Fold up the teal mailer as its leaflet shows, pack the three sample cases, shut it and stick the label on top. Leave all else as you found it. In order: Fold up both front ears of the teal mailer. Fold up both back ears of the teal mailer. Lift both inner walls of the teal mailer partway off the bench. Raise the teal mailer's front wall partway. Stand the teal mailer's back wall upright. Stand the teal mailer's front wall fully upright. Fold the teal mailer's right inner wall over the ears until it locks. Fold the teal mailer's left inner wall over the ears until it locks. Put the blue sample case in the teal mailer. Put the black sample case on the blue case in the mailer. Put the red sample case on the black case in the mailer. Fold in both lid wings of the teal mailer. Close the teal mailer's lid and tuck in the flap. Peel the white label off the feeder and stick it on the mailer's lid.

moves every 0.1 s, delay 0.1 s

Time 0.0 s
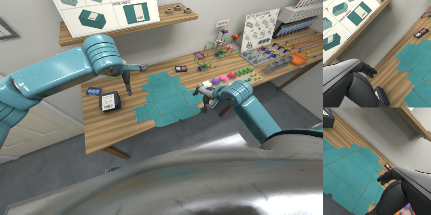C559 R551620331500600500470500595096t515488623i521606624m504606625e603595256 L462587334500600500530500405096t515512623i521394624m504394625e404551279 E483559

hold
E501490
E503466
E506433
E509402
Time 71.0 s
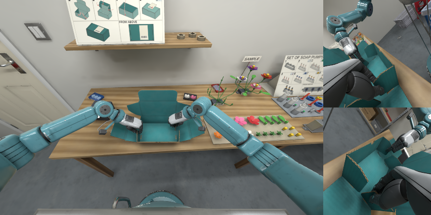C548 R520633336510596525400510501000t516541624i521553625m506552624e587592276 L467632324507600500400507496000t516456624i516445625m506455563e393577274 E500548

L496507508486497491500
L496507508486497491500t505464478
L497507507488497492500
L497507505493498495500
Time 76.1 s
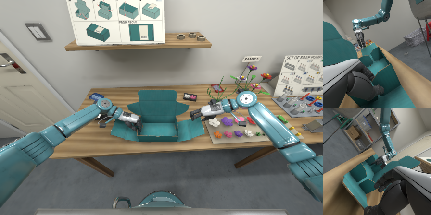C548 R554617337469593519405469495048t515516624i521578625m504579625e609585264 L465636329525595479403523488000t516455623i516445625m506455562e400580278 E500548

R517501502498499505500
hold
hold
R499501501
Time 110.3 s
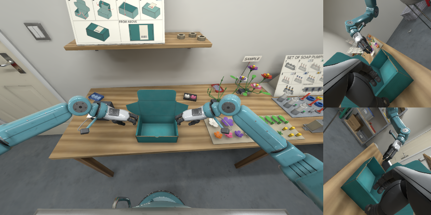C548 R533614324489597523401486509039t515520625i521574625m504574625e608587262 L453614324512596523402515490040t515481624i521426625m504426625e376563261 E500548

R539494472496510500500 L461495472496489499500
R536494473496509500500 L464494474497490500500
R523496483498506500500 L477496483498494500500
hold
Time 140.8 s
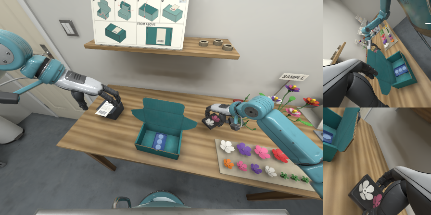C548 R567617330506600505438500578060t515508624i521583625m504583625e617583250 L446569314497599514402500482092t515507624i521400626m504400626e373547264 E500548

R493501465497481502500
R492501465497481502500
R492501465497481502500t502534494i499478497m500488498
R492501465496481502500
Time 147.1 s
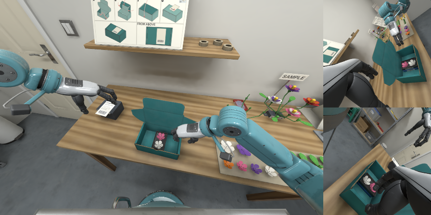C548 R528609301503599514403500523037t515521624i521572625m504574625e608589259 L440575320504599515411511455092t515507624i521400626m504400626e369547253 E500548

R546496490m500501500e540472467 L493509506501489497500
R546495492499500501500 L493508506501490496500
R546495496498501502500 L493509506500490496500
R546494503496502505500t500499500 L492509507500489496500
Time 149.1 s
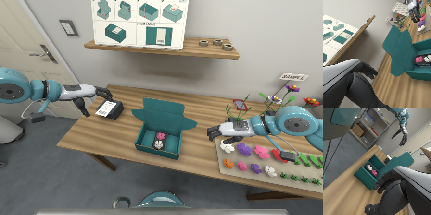C548 R559605300493599509404491526040t515520624i521574625m504574625e632562238 L435581324509598518426519435092t515507624i521400626m504400626e367549247 E500548

Le504519502
L501499500e505524502
Le507526504
L500500500e510530505
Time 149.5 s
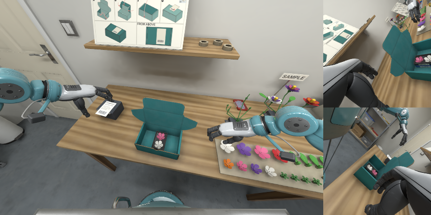C548 R559605300493599509404491526040t515520624i521574625m504574625e632562238 L435581324509598518426519435092t515507624i521400626m504400626e369558248 E500548

Le513534505
Le517536507
Le521537509
Le524537511
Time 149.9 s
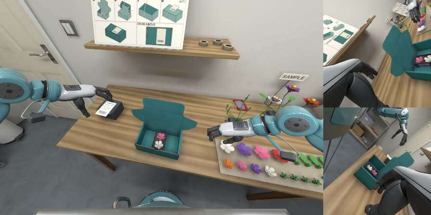C548 R559605300493599509404491526040t515520624i521574625m504574625e632562238 L435581325509598518426519435092t515507624i521400626m504400626e376572250 E500548

Le525533511
hold
Le507507504
hold
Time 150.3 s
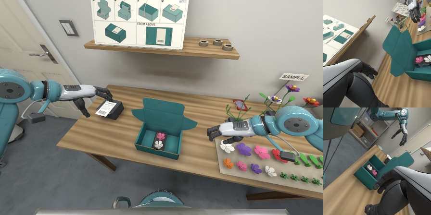C548 R559605300493599509404491526040t515520624i521574625m504574625e632562238 L435581324509598518426519435092t515507624i521400626m504400626e383581253 E500548

hold
hold
B499497499
B496490499
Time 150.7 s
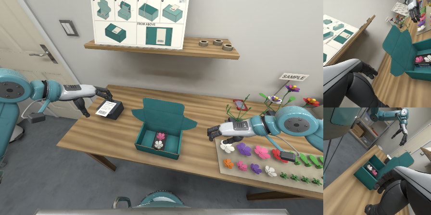C548 R559605300494599509404491526040t515520624i521574625m504574625e632562238 L435581324509598518426519435092t515507624i521400626m504400626e383581253 E500548

B493481498
B489472497
B486464496
B484456496
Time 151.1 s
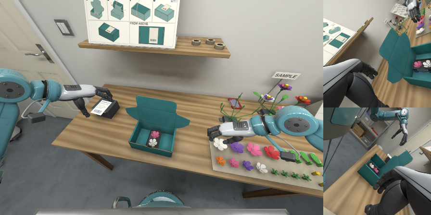C548 R559605300494599509404491526040t515520624i521574625m504574625e632562238 L435581324509598518426519435092t515507624i521400626m504400626e383581253 E500548

B482450495
B479445495
B478442494
B477439494
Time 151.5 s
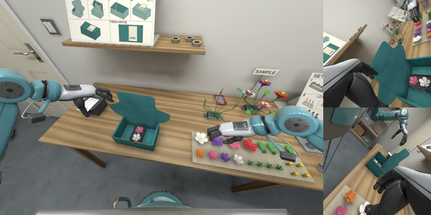C548 R559605300493599509404491526040t515520624i521574625m504574625e632562238 L435581324509598518426519435092t515507624i521400626m504400626e383581254 E500548

B476437493
B476436493
B476436494
B477438494
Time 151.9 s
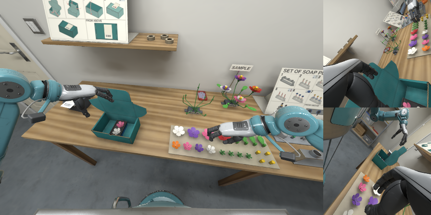C548 R559605300493599509404491526040t515520624i521574625m504574625e631562238 L435581324509598518426518435092t515507624i521400626m504400626e383581254 E500548

B478442494
B479446494
B481451495
B484458496
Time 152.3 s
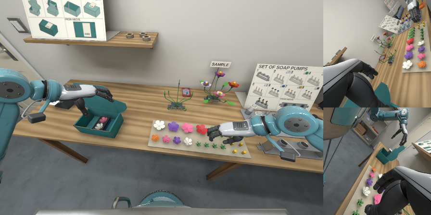C548 R559605300493599509404491526040t515520624i521574625m504574625e631562238 L435581325509598518426518435092t515507624i521400626m504400626e383581254 E500548

B487465497
B490473497
B493481498
B496489499
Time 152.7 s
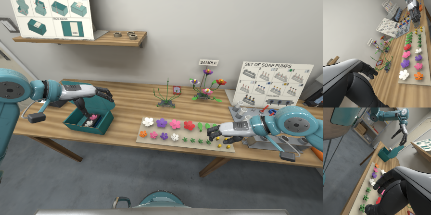C548 R559605300493599509404491526040t515520624i521574625m504574625e631562238 L435581325509598518426518435092t515507624i521400626m504400626e382581254 E500548

B500497497
B504501490
B509502480
B514502469
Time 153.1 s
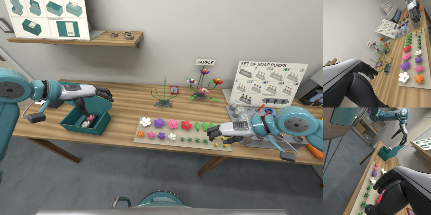C548 R559605300494599509404491526040t515520624i521574625m504574625e632562238 L435581325509598518426519435092t515507624i521400626m504400626e383581254 E500548

B518502458
B522503448
B526503440
B529503433
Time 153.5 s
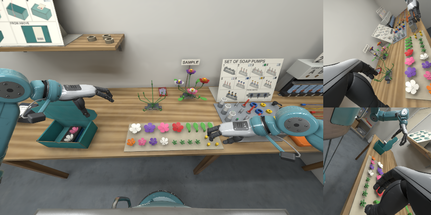C548 R559605301493599509404491526040t515520624i521574625m504574625e632562238 L435581325509598518426519435092t515507624i521400626m504400626e383581254 E500548

B531503428
B533504425
B533504423
B533504422
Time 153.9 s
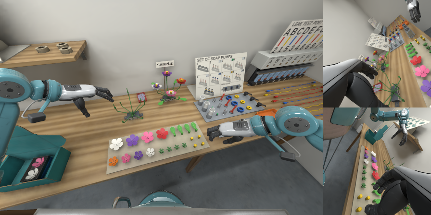C548 R559605300493599509404491526040t515520624i521574625m504574625e632562238 L435581324509598518426518435092t515507624i521400626m504400626e383581254 E500548

B533503424
B532503427
B530503432
B526503438
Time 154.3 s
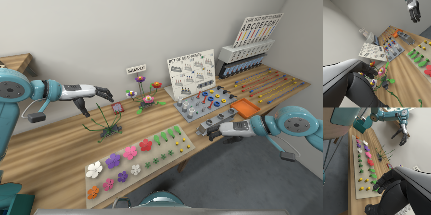C548 R559605300493599509404491526040t515520624i521574625m504574625e632562238 L435581324509598517426518435092t515507624i521400626m504400626e383581253 E500548

B523503446
B519503455
B515503465
B510502476
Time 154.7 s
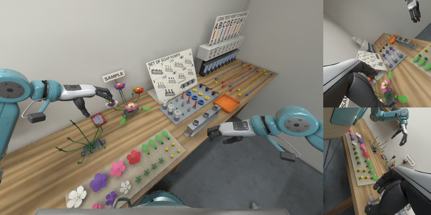C548 R559605300493599509404491526040t515520624i521574625m504574625e632562238 L435581324509598517426518435092t515507624i521400626m504400626e383581253 E500548

B505501488
hold
hold
hold
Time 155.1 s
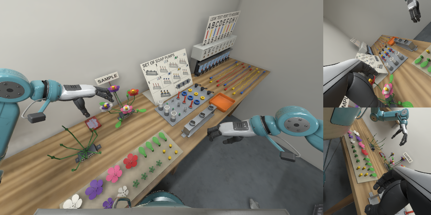C548 R559605300493599509404491526040t515520624i521574625m504574625e632562238 L435581324509598518426518435092t515507624i521400626m504400626e383581254 E500548

hold
hold
L486506504499499501500t500497501i500501501
L472512508498499502500t500487502i500508502m500504500
L465515510497499502500t500497501i500502501m500501500
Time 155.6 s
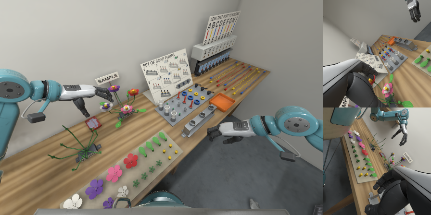C548 R559605300493599509404491526040t515520624i521574625m504574625e631562238 L431583326508598517427517434090t515505625i521400626m504400626e382581252 E500548

L466514510497499502500t500487501i500508501m500505500
L466514510497498502500t501475500i499516501m500509500
L466515510497498503500t501469499i499519501m500510500
L467517511497499503500t500513498i500490498m500497500
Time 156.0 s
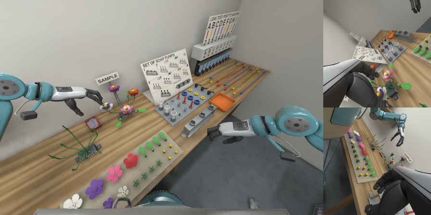C548 R559605300493599509404491526040t515520624i521574625m504574625e632562238 L417589329505599513427512432057t515484627i521415628m504408626e379579249 E500548

L469517513497499502500t500526498m500492500
L471519516497499502500
L473521518497499503500t500511498
L475522519497500503500i500499499
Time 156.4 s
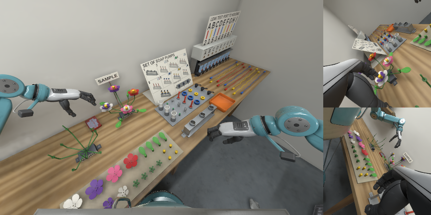C548 R559605300493599509404491526040t515520624i521574625m504574625e632562238 L404597335502600508428507431085t515502625i521402626m504402626e380578253 E500548

L476522519497500502500
L478525518497500502500
L481528517497499503500
L487530512
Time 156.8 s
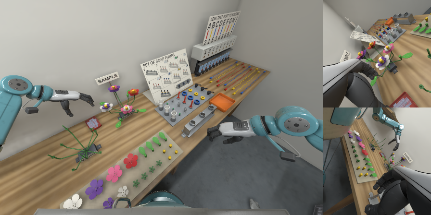C548 R559605300493599509404491526040t515520624i521574625m504574625e632562238 L394607342500600503428502431088t515505624i521402625m504402626e383577260 E500548

L492531507
L496533503
L499532501
L500521500
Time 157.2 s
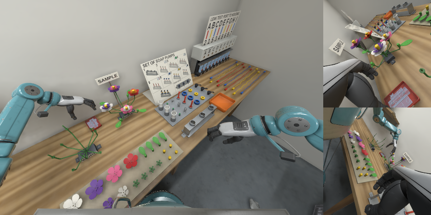C548 R559605300493599509404491526040t515520624i521574625m504574625e632562238 L391620345498600502428500430088t515505624i521402625m504402626e386580261 E500548

hold
hold
hold
hold
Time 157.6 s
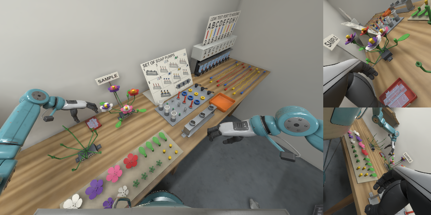C548 R559605300493599509404491526040t515520624i521574625m504574625e632562238 L391624345498600502428500430088t515505624i521402625m504402626e386581261 E500548

L500512500
L500523500
L501528500
L501525500
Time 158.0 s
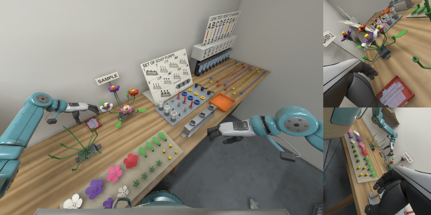C548 R559605300493599509404491526040t515520624i521574625m504574625e632562238 L391631345498600502428500430088t515505624i521402625m504402626e388583261 E500548

L500520500
L500517500
L500516500
L500515500
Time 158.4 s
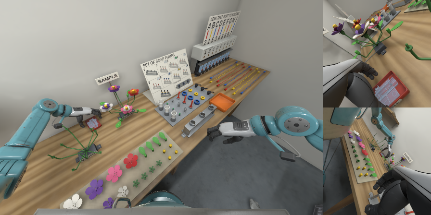C548 R559605300493599509404491526040t515520624i521574625m504574625e632562238 L391639345498600502428500430088t515505624i521402625m504402626e390585262 E500548

L500509500
hold
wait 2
Lt500494500i500507500m500505500
Lt500488500i500512500m500511500
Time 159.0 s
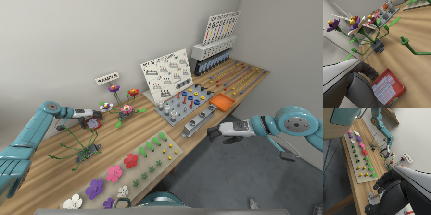C548 R559605300493599509404491526040t515520624i521574625m504574625e632562238 L391641345498600502428500430088t515504624i521402625m504402626e391586262 E500548

Lt500488500i500513500m500512500
Lt500488500i500512500m500512500
Lt500495500i500506500m500505500
Lt499500500i500501500m500500499
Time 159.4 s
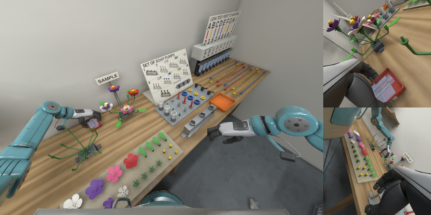C548 R559605300493599509404491526040t515520624i521574625m504574625e632562238 L391641345498600502428500430063t515493624i521416625m504415626e391586262 E500548

Lt501484499i500510500m500504499
Lt502467495i500520498m500510498
Lt504455489i499529494m500515497
hold
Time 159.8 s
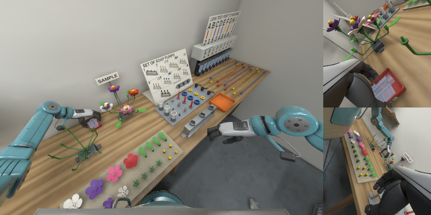C548 R559605300493599509404491526040t515520624i521574625m504574625e632562238 L391641345498600502428500430060t515491624i521416625m504416625e391586262 E500548

Lt504456489i499531494m500517497
Lt504456488
Lt503457489i500529494m501516497
Lt503461491i500526495m501514498
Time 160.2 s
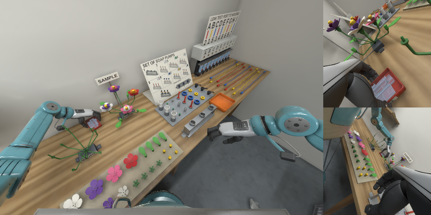C548 R559605300493599509404491526040t515520624i521574625m504574625e632562238 L391641345498600502428500430059t515491625i521417625m504416625e391586262 E500548

Lt502465493i500524496m500512498
L500498500t502470495i499520497m500511498
L500488500t501473496i499518498m500510499
L500477500t501474497m500509499
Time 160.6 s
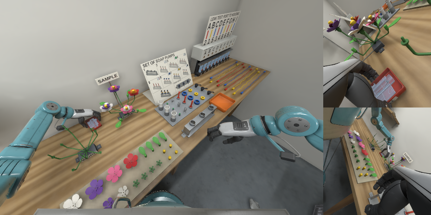C548 R559605300493599509404491526040t515520624i521574625m504574625e632562238 L391639345498600502428500430060t515491625i521417625m504416625e390585262 E500548

L500471500i500517498
L500469500t502470495i500520497m500510498
L500465500t503461491i499525495m500513497
L500461500t503456489i499529494m500515497
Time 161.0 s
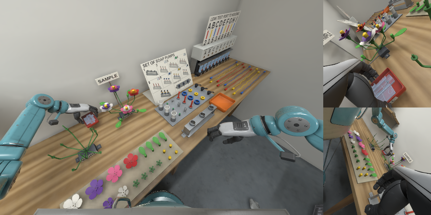C548 R559605300493599509404491526040t515520624i521574625m504574625e632562238 L391626345498600502428500430060t515492625i521417625m504416625e387582260 E500548

L500458500t503455488i499529494m500516497
L500458500i499530494
L503459498t503457489i499528494m501515497
L506460496t503460490i500526495m501514497
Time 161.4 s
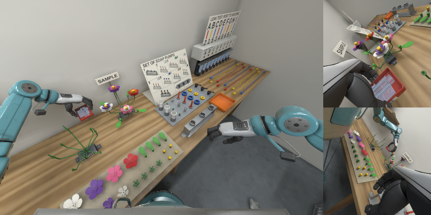C548 R559605300493599509404491526040t515520624i521574625m504574625e632562238 L392609345498600502428500430059t515491625i520417625m504417625e383577261 E500548

L513465491501500498500t502465493i500523496m501512498
L520470485503500497500t502470495i500520497m500510498
L527476481504501497500t501473496i499518498m500509499
L529479479505501497500t501475497i499516498
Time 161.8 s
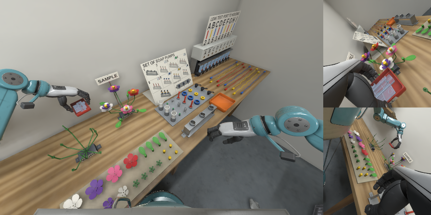C548 R559605300493599509404491526040t515520624i521574625m504574625e632562238 L399596340500600506428505431060t515492625i521417625m504416625e380576257 E500548

L532482480504500497500m500508499
L533484481504500497500t502471495i500519497m500510498
L534485484503501497500t503462492i500524496m500513497e503508493
L535486485503502497500t503456489i499528494m500515497
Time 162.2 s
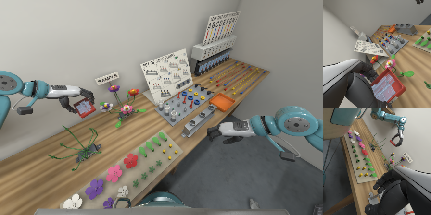C548 R559605300493599509404491526040t515520624i521574625m504574625e632562238 L413589332504599512428511431060t515492624i521417625m504417625e380578251 E500548

L537487487502502497500t504455488i499529494
L538487488502502497500m500515497
L537487488503502498500t503457489i499528494
L535488488503502498500t503461491i499526495m501513497
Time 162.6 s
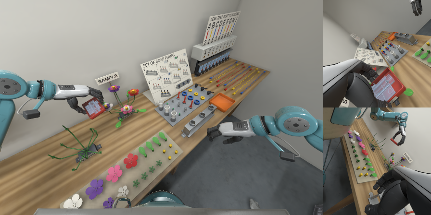C548 R559605300493599509404491526040t515520624i521574625m504574625e632562238 L429583327507598516427516434059t515491625i521417625m504417625e382580252 E500548

L522493493t502466493i500523496m501512498
L508497498t502471495i500519497m501510498
L501500500t501474496i500517498m500509499
L500500500500500499500t501475497i499516498m500508499
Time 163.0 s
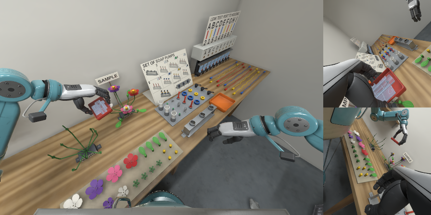C548 R559605300493599509404491526040t515520624i521574625m504574625e632562238 L435581325509598517426518435060t515492624i521417625m505417625e383581254 E500548

hold
Lt502472496i499517498m500509498
Lt503464494i499522497m500511498 B498499503
Lt503459491i499526495m500513497 B494498512
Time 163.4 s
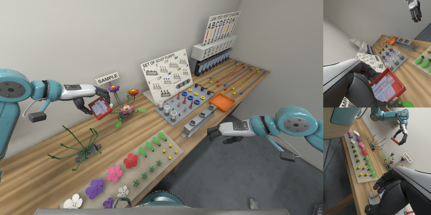C548 R559605300493599509404491526040t515520624i521574625m504574625e632562238 L435581325509598517427519435060t515492624i521417625m504417625e383581253 E500548

Lt504456489i500528494m500514497 B488496524
Lt503457489 B483494536
B477491547
Lt503459490i499526495 B472489557
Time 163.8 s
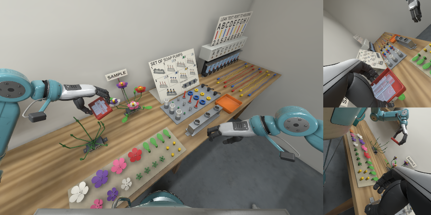C548 R559605300494599509404491526040t515520624i521574625m504574625e632562238 L435581325509598517427519435059t515491624i522417625m504417625e383581253 E500548

Lt503463492i499524496m500512498 B469487565
Lt502467494i499521497m500511498 B467486570
Lt502470495i499519497m500510498 B465486574
Lt502473496i499518498m500509499 B464485576
